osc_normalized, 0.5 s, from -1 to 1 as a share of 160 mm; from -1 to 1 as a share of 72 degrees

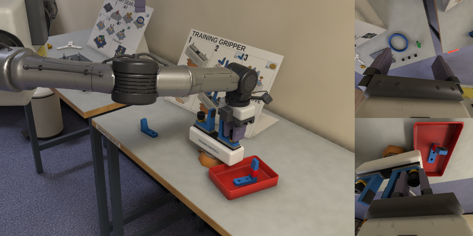R 666 -189 133, 0 0 -100, 53 -85 0, 25. L 392 454 341, 0 0 -100, 0 -100 0, 94. Base. Camera 432 -1179 745, 6 87 -49, 100 -6 2

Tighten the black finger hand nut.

[0.002, 0.004, -0.001, 0.000, -0.001, -0.823, 0.64, 0.000, 0.000, 0.000, 0.000, 0.000, 0.000, -1.00, 0.000, 0.000, 0.000]
